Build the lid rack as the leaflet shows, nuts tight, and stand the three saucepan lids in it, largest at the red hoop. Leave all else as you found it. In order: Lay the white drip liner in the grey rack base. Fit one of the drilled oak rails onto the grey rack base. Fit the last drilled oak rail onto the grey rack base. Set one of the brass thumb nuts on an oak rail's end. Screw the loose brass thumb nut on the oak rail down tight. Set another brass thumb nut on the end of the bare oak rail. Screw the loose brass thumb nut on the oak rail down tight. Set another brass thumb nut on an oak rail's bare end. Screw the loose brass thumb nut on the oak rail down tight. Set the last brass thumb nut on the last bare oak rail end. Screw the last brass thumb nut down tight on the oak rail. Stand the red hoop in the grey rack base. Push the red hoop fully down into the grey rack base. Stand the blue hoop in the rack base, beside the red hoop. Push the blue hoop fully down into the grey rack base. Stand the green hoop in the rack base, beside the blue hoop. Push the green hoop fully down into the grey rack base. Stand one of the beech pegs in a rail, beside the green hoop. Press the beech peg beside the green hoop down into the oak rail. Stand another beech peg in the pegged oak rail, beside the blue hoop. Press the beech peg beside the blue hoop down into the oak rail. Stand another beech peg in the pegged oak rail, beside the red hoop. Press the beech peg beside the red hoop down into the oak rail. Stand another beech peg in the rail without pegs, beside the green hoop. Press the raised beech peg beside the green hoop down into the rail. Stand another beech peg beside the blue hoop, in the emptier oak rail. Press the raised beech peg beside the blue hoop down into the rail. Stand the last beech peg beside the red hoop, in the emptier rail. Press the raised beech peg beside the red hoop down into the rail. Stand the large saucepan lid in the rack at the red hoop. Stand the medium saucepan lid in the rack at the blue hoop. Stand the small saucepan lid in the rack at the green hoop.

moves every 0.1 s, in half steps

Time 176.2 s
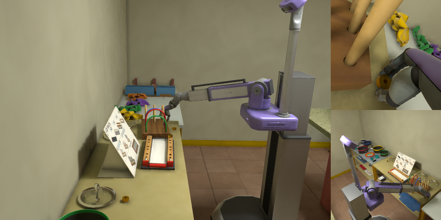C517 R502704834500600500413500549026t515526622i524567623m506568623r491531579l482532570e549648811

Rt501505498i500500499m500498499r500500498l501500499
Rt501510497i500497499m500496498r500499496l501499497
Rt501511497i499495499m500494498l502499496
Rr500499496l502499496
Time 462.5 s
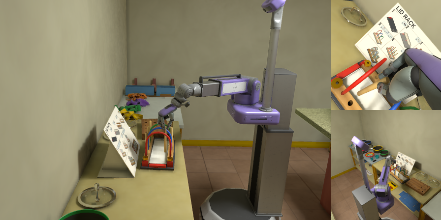C517 R502655659500600500404500473005t517538621i524557622m507559623r492529564l483531556e546606688

hold
R518502503
R534508506
R542510505500502502500
R538510505
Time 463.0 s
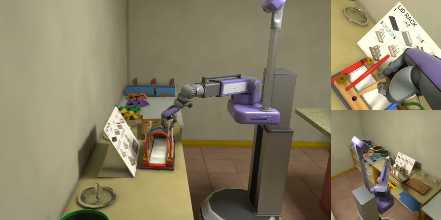C517 R507656660499600500404499473005t517538621i524557622m507559623r492529564l483531556e551608689

R524506504
R510502503
hold
hold
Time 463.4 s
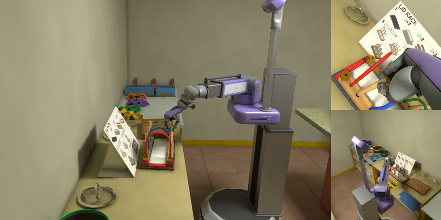C517 R510657660499600500403499474005t517538621i524557622m507559623r492529564l483531556e554609689

R502502502
R504506502
R504506502
R500504502
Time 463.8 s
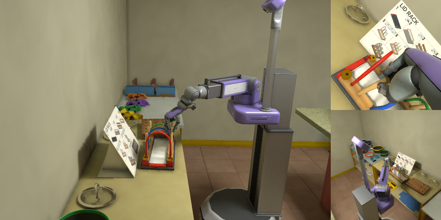C517 R511659660499600500403499474005t517538621i524557622m507559623r492529564l483531556e555610689

R498502502
R498504502
R500504502
R500504502
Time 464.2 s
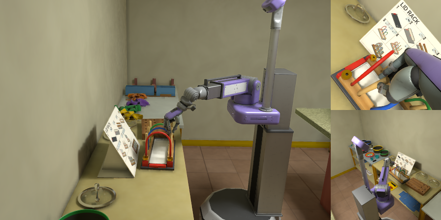C517 R510660660499600500403499474005t517538621i524557622m507559623r492529564l483531556e554611689

R500504502
R500506502
hold
hold
R502504502
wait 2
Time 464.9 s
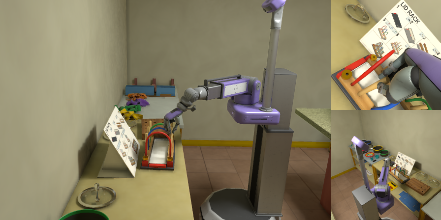C517 R510660660499600500403499474005t517538621i524557622m507559622r492529564l483531556e554611689

Rt501507498i499497499m500496498
R502496504t500501500i500501500m500501500r500500499
R502472504t500499500r500501500
R502446504498500498500r499500500
R509444511t500499499i499500500m500500499r500499500
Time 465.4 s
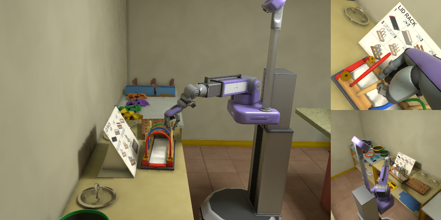C517 R511656660499600500403499474009t517536621i524559622m507561623r492529564l483531556e554607689

R517464519t500498500i500503501m500502500r500500502l500500502
R519486521t499493500i500507501m500506500r500500503l500499505
R517500517t499493501i500507501r499502509l500500510
R511510511t499495501l500500508
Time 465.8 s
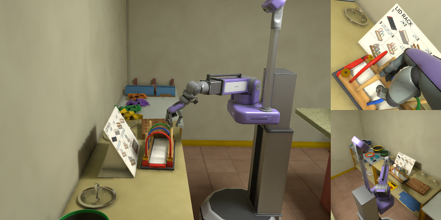C517 R514652663500600499403500474020t516530621i524565623m507566622r492529571l482531563e557604693

R506516506i500502500r500501505l500501508
R502520502t499499500r500501503l500501505
R500522502r500501503l500502504
R500524502r499501503l500501502
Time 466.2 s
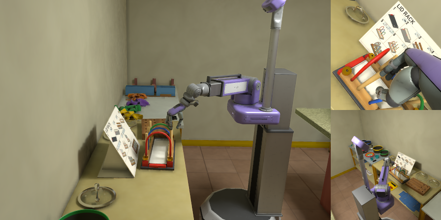C517 R514655663499600499404499474022t515529622i523566623m507566622r492531577l482532569e558607693

R500530502l500501502
R500536502502500498500
R500538502
R500538502i501502500
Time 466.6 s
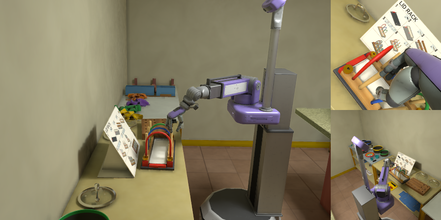C517 R514660663499600499404499474022t515529622i523565623m507566622r491531578l482532570e558611693

R500534504
R500526504i501503500
hold
hold
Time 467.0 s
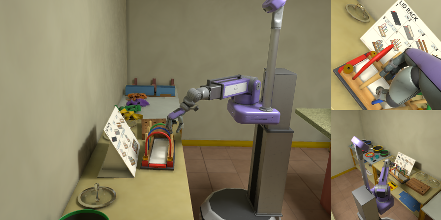C517 R514661663498600498404498474022t515529622i524565622m507566622r491531578l482532570e558613693

R500502502t500497500i500507500m500503500
R498480504t500494500i500512500m500507500
R487456515t500494500i500512500
R470440534500504498500i500504500
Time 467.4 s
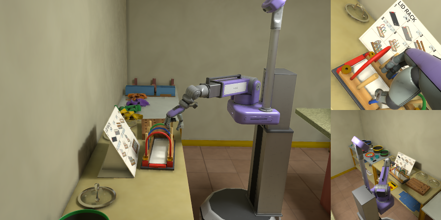C517 R513656665500600500403500474036t515523622i524576622m507572622r491531578l482532570e557609694

R444452562500510498500i500498500
R420472584500514500500
R408492597500514500500
R407502599500514500500
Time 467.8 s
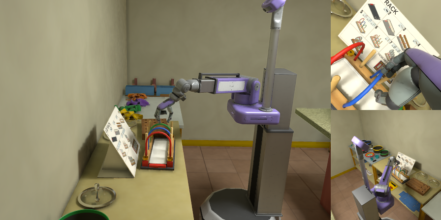C517 R497652681501600499402501482036t515522622i524573622m507573622r491531578l482532570e546604704

R407510599502514500500
R407514599502516502500
R407516599500516502500
R409516599500516502500
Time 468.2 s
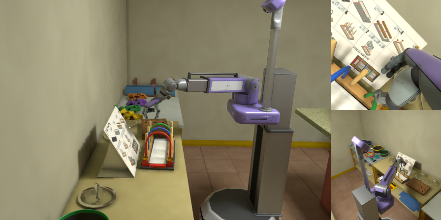C517 R479655700501600499400501493036t515522622i524573622m507573622r491531578l482532570e530606717

R407516599500516502500
R408518597500516502500
R406520597500514502500
R408522597502514502500
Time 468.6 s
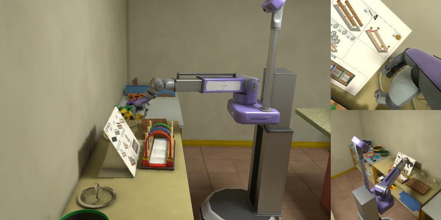C517 R462658717500600499400500502036t515522622i524573622m507573622r491531578l482532570e513609730

R409520599502516500500
R408520597500516502500
R408520597500514502500
R410522596500514502500
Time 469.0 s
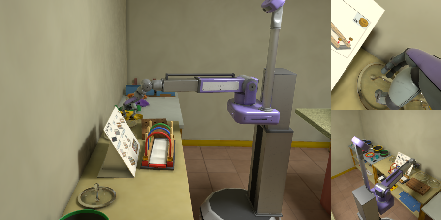C517 R441663738501600499401501513036t515522622i524573622m507573622r491531578l482532570e496613743

R410520596502516502500
R414518592502514502500
R431514575500512502500
R452510553500508502500
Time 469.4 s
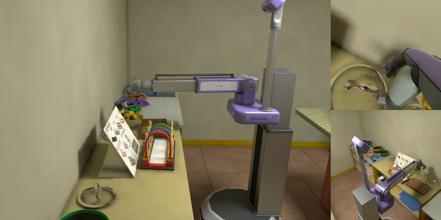C517 R427667753500600499402501521036t515522622i524573622m507573622r491531578l482532570e480616755

R476504528
hold
hold
hold
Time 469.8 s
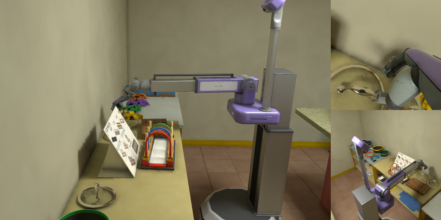C517 R423668757500600500403500523036t515522622i524573622m507573622r491531578l482532570e476617757

hold
hold
R502498500
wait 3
R504524500500494500500
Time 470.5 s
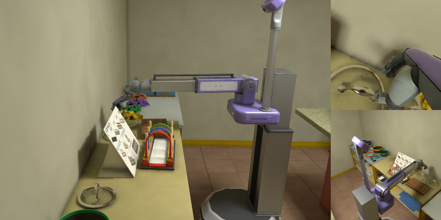C517 R423668756500600500403500522036t515522622i524573622m507573622r491531578l482532570e477617757

R506550498500486500500
R508570497500482500500
R508570497500482500500
R506556498500486500500
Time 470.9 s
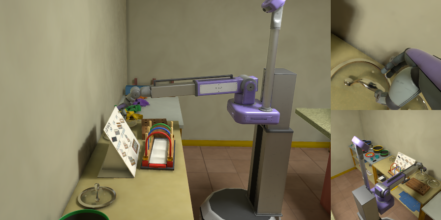C517 R424682756500600500401500511036t515522622i524573622m507573622r491531578l482532570e477628759

R504540498500492500500
R502528500
R502526502
R502528502
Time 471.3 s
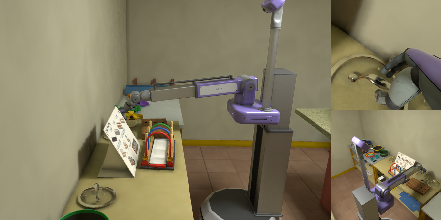C517 R424688755500600500400500509036t515522622i524573622m507573622r491531578l482532570e477634759

R502528502
R502518502
R502506502
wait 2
Rt500503500m500497500
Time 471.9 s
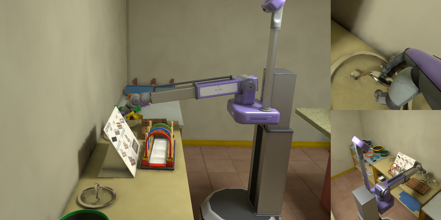C517 R424692755500600500400500509036t515522622i524573622m507573622r491531578l482532570e477638759

Rt500507500i500496500m500494500
Rt500510500i500492500m500491500
Rt500511500i500491500m500490500
Rt500509500i500492500m500491500
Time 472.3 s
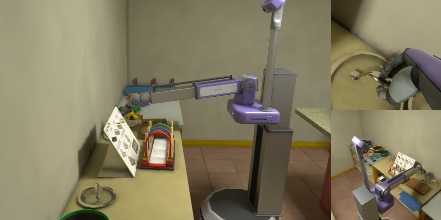C517 R424692755500600500400500509016t515533622i524565622m507563623r491531578l482532570e477638759

Rt500503500i500492499m500496500
Ri500498500m500497500
Rt500498500i500499500
Rt500503499i500503501
Rt501509497i499499500m499496498r500499497l501500498
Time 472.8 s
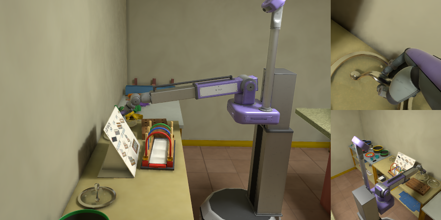C517 R424692755500600500400500509012t515534622i524562623m507559623r491531578l482532570e477638759

Rt502514495i499496499m499494497r501499496l502499496
Rm499493497
R502484502500498500500t501512495i499495499m500492497r500499496l502500496
R506462506r500499496l501499496
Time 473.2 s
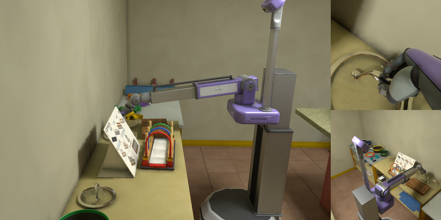C517 R424692755500600500400500508007t515538621i523561622m506558622r492530574l483531566e478638760

R519436517500492500500t501511496r500499496l501499496
R540416531500484500500m499494497r500499496l501499496
R555404546500476500500r500499496l501500496
R566400554500472500500r500499496
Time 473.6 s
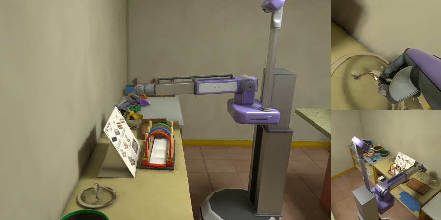C517 R432675762500600500400500496007t515537621i523561623m506557622r492529569l484530560e484625766

R568400555498470500500r500499496l500500498
R570398555498470500500t500511496r500500496l500500498
R568398557500470498500
R568400555500470498500
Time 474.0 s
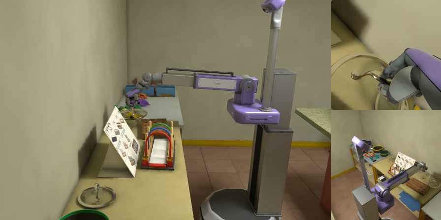C517 R446656772500600500403500476006t515538621i523561623m506557622r492529566l483530557e496609780

R568400555500470500500m500495498r500500497
R568402555500470500500
R559414548500474498500
R547434537500480498500
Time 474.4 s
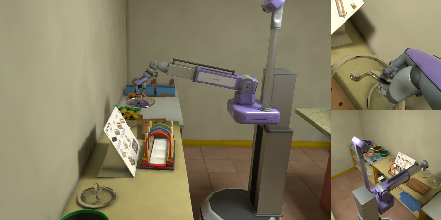C517 R458639782500600500409500458006t515538621i523561623m506557622r492528565l483530556e506594793

R528458524500488498500
R513478513t501511496i500494499m499493498
R504490504
hold
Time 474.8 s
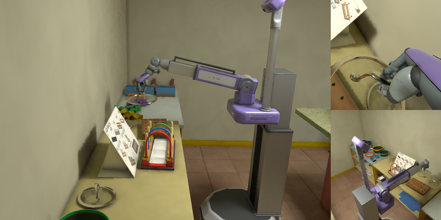C517 R460635784500600500411500455006t514538621i524560622m506557623r492528565l483530556e508590797

hold
hold
B500504502
Rt501510496i499496499m500496497 B501511506
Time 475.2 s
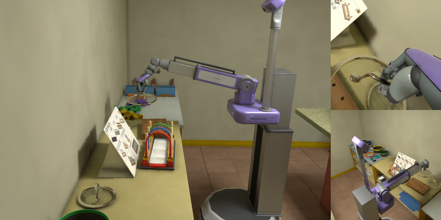C517 R460635783501600500411500455006t514537621i524560622m506556623r492528565l483530556e508590796

Rt501510497m500496498 B501520510
Rt501509497i499497499 B501528514
Rt501511496i499496499 B501535518
Rm500495498 B502542522
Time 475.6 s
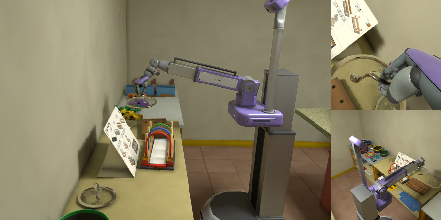C517 R460635762501600500413501451006t514537621i523560622m506557623r492528565l483530556e507590780

B502549526
R502496498i499495499 B502556529
B502560531
Rt502512495i499493498m500494497 B502565533
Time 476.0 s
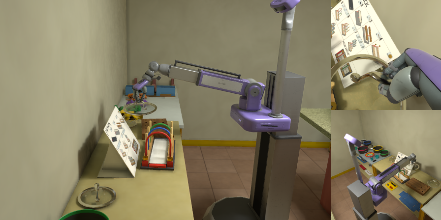C517 R462636723501600500417501444006t514538621i523560622m506557622r492528565l483530556e507590746

B502569536
B501572538
B501574539
B502575539
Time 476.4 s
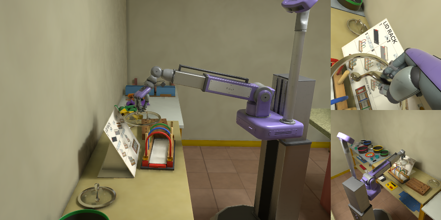C517 R468636679501600500423501436004t514538621i523559622m507556622r492528565l483530556e512590701

B502576539
B502574539
B502572538
B502570536
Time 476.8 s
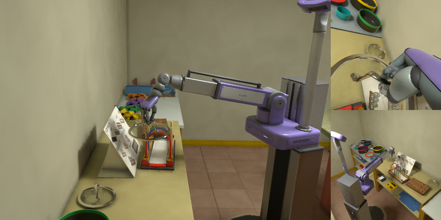C517 R483636622500600500432501427004t514539621i523559622m507556622r492528565l483530556e522590655

B502566534
B501562532
B501556530
B502551527
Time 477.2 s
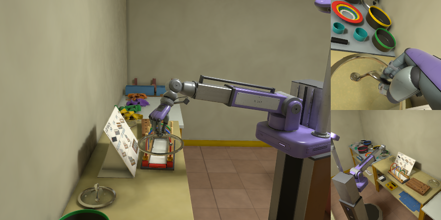C517 R498635582500600501439501421004t514539621i523559622m507556622r492528565l483530556e534590617

B502545524
B502538519
B501530515
B501522512
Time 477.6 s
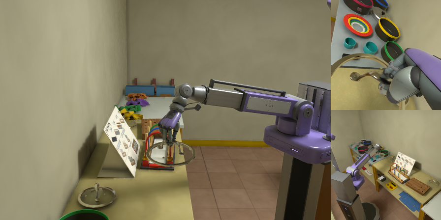C517 R508636559500600501443501418004t514539621i523559622m507556622r492528565l483530556e543590594

B501514508
hold
hold
hold
